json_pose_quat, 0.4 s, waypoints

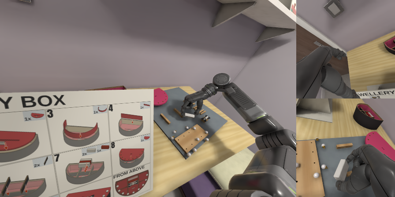R 354 -510 56, -24 22 -95, 67 75 0, 31, tips 15 16 125, 15 79 126, 6 44 66, -10 41 59, -22 40 54. L 510 83 405, 0 0 -100, -100 0 0, 96, tips 15 12 123, 23 -106 124, 6 -106 125, -10 -40 66, -21 -39 60. Base. Head -38 22. Camera 229 -60 389, 57 -57 -59, -59 -78 19
{"right": {"position": [0.354, -0.510, 0.056], "rotation": [0.152, -0.352, -0.922, -0.059], "gripper": 0.031, "thumb": [0.015, 0.016, 0.125], "index": [0.015, 0.079, 0.126], "middle": [0.006, 0.044, 0.066], "ring": [-0.010, 0.041, 0.059], "little": [-0.022, 0.040, 0.054]}, "left": {"position": [0.510, 0.083, 0.405], "rotation": [0.001, 0.707, -0.707, -0.001], "gripper": 0.096, "thumb": [0.015, 0.012, 0.123], "index": [0.023, -0.106, 0.124], "middle": [0.006, -0.106, 0.125], "ring": [-0.010, -0.040, 0.066], "little": [-0.021, -0.039, 0.060]}, "base": [0.000, 0.000, 0.000], "head": [-0.670, 0.387]}

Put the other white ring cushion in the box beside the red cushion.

{"right": {"position": [0.358, -0.526, 0.057], "rotation": [0.229, -0.456, -0.851, -0.122], "gripper": 0.016, "thumb": [0.015, 0.021, 0.124], "index": [0.015, 0.073, 0.125], "ring": [-0.011, 0.042, 0.059], "little": [-0.021, 0.040, 0.055]}, "left": {"rotation": [0.000, 0.707, -0.707, 0.000], "middle": [0.005, -0.106, 0.125]}}
